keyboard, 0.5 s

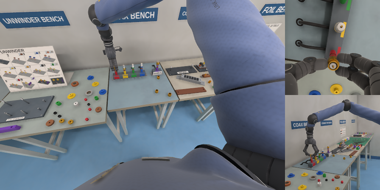R -230 459 674, 0 100 0, 29 0 -96, 15, tips 0 -20 158, 15 18 160, -15 16 160. Base. Camera 564, 0 77 64, 100 0 0

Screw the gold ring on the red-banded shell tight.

> d1 e54 x14
